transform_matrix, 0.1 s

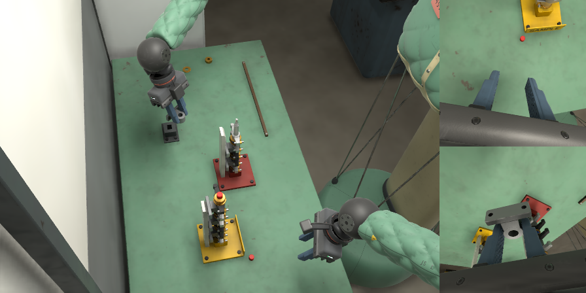R 806 -97 977, -22 25 -94, -75 -67 0, 27. L 565 349 940, 39 -15 -91, -35 -94 0, 40. Base. Camera 856 728 1981, -12 -56 -82, -98 20 0
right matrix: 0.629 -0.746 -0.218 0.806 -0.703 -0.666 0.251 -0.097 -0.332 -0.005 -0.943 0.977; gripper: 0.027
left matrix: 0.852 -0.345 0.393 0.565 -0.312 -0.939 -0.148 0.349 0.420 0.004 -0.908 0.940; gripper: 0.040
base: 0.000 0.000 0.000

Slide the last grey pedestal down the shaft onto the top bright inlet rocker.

right matrix: 0.795 -0.534 -0.288 0.761 -0.502 -0.846 0.180 -0.064 -0.340 0.001 -0.941 1.010; gripper: 0.020
left matrix: 0.852 -0.345 0.393 0.564 -0.312 -0.939 -0.148 0.349 0.420 0.004 -0.908 0.940
base: 0.000 0.000 0.001
